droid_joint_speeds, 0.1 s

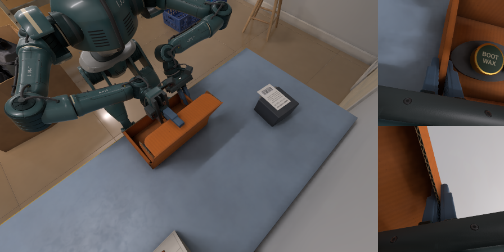R joints 91 28 -106 111 -12 -83 15, 596 -68 1003, 100 2 9, -9 0 100, 2. L joints 80 33 -92 124 45 -90 92, 450 84 830, 57 1 -82, 2 -100 0, 9. Torso joints 282. Base. Camera 815 -220 1476, -36 31 -88, 66 75 -1

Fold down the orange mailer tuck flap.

[0.00, 0.00, 0.00, 0.00, 0.00, 0.00, 0.00, 1.00, 0.00, 0.00, 0.00, 0.00, 0.00, 0.00, 0.00, 1.00, 0.000, 0.000, 0.000, 0.00]
